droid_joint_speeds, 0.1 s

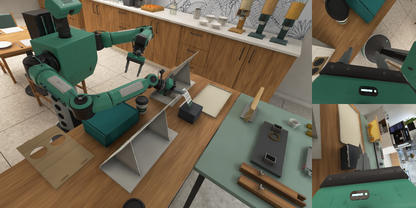R joints 83 17 -81 79 -144 40 -20, 823 60 949, 80 47 -38, 48 -11 87, 0. L joints 101 42 -83 114 -65 79 -1, 477 80 971, -10 -38 -92, -95 -23 20, 70. Torso joints 481. Base. Camera 958 -789 1529, -25 73 -63, 92 38 8

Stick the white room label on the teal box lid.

[0.14, 0.56, -0.09, 0.67, 0.37, -0.35, -0.40, 1.00, 0.00, 0.00, 0.00, 0.01, -0.01, -0.01, 0.01, 0.36, 0.006, 0.000, 0.000, 0.00]
